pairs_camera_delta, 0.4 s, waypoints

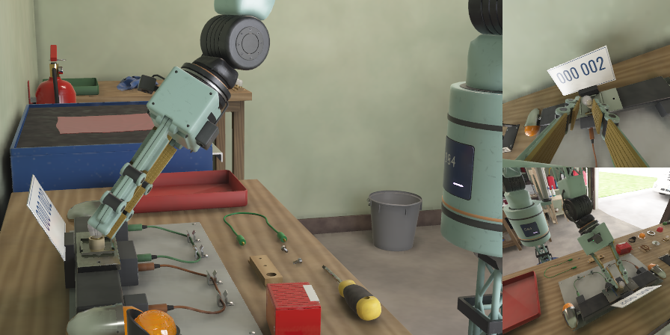R -213 76 1102, -55 81 -19, 0 23 97, 32. Camera 434, 0 -97 -23

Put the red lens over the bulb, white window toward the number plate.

position x=+17 y=-18 z=-2 rotation rx=+0.7 ry=-0.3 rz=-1.0
